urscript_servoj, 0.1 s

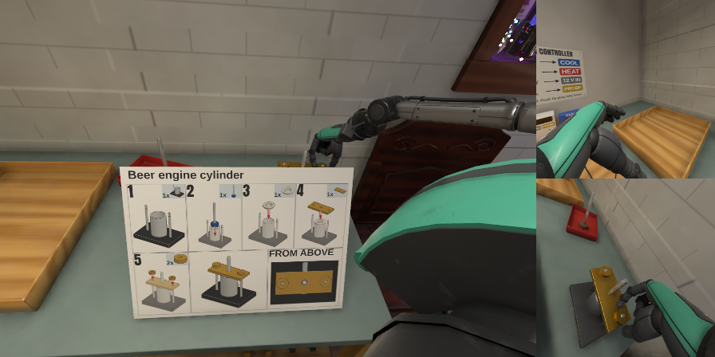R joints 61 107 -76 102 100 -33 -7, 403 -546 142, -1 0 -100, 100 -1 -1, 10, tips 0 29 125, 29 65 126, 6 44 69, -10 41 63, -22 41 56. L joints -9 10 12 137 20 -50 36, 485 249 204, 61 -41 -67, -78 -48 -41, 96, tips 15 12 123, 21 -106 124, 4 -106 125, -13 -107 122, -28 -104 102. Torso joints 272. Base. Head -41 37. Camera 107 -57 555, 54 -53 -66, -65 -75 6
servoj([1.0648, 1.8607, -1.3204, 1.7840, 1.7411, -0.5841, -0.1155]) # right
rq_move(227) # right
set_thumb([0.000, 0.029, 0.125]) # right
set_index([0.029, 0.065, 0.126]) # right
set_middle([0.006, 0.044, 0.069]) # right
set_ring([-0.010, 0.041, 0.063]) # right
set_little([-0.022, 0.041, 0.056]) # right
servoj([-0.1630, 0.1713, 0.2134, 2.3856, 0.3441, -0.8735, 0.6230]) # left
rq_move(0) # left
set_thumb([0.015, 0.012, 0.123]) # left
set_index([0.021, -0.106, 0.124]) # left
set_middle([0.004, -0.106, 0.125]) # left
set_ring([-0.013, -0.107, 0.122]) # left
set_little([-0.028, -0.104, 0.102]) # left
set_torso([0.272])
set_base([0.000, 0.000, 0.0000])
set_head([-0.7172, 0.6443])

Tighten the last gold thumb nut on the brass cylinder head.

servoj([1.0646, 1.8604, -1.3201, 1.7842, 1.7405, -0.5842, -0.1146]) # right
rq_move(255) # right
set_thumb([0.004, 0.040, 0.124]) # right
set_index([0.026, 0.054, 0.124]) # right
set_middle([0.006, 0.044, 0.068]) # right
